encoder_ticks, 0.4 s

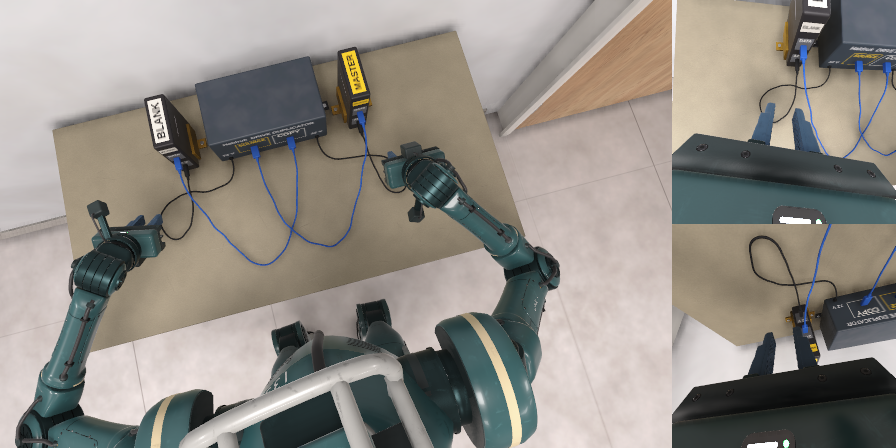R joints 22 41 -21 128 32 -98 38, 461 -249 186, 55 0 -83, 0 100 0, 26. L joints 19 59 -18 125 51 -79 28, 461 290 187, 54 -12 -83, -21 -98 0, 26. Torso joints 446. Base. Camera 216 -47 1054, 16 -4 -99, -26 -97 -1
2299,2511,1814,3505,2414,937,2484,26,2265,2718,1838,3472,2630,1146,2366,26,446,0,0,2048

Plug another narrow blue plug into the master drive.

done
